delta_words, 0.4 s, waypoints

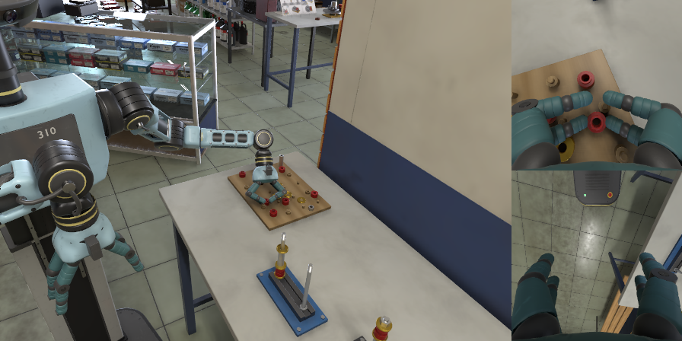R -252 510 407, 0 100 0, 74 0 67, 112, tips 19 -66 131, 19 66 131, -19 66 131, -19 -66 131. L 64 780 928, 9 78 -62, -99 0 -15, 10, tips 19 14 107, 19 -12 105, -19 -18 108, -19 18 108. Base. Camera 802, 2 57 82, 100 -3 0

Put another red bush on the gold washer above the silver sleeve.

R near 1 L up 4 tipaway 0 open 7t500503503i500495504m500501502r500498501 B500500500
